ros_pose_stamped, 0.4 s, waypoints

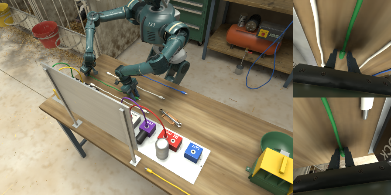R 551 -180 840, 14 -39 -91, 94 35 0, 14. L 397 231 835, -14 41 -90, -94 -33 0, 28. Base. Camera 823 1041 1889, -35 -55 -76, -81 59 -6
right_pose: {position: {x: 0.5507, y: -0.1797, z: 0.8402}, orientation: {x: 0.556, y: 0.803, z: -0.123, w: 0.174}}
right_gripper: {position: 0.0143}
left_pose: {position: {x: 0.3966, y: 0.2307, z: 0.8351}, orientation: {x: -0.795, y: 0.563, z: 0.182, w: 0.129}}
left_gripper: {position: 0.0284}
base: {forward: 0.0000, left: 0.0000, turn_left: 0.000}

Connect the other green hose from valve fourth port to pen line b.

right_pose: {position: {x: 0.5512, y: -0.1797, z: 0.8395}, orientation: {x: 0.556, y: 0.803, z: -0.123, w: 0.173}}
right_gripper: {position: 0.0000}
left_pose: {position: {x: 0.3971, y: 0.2303, z: 0.8321}, orientation: {x: -0.796, y: 0.565, z: 0.179, w: 0.124}}
left_gripper: {position: 0.0018}
base: {forward: 0.0000, left: -0.0001, turn_left: -0.001}
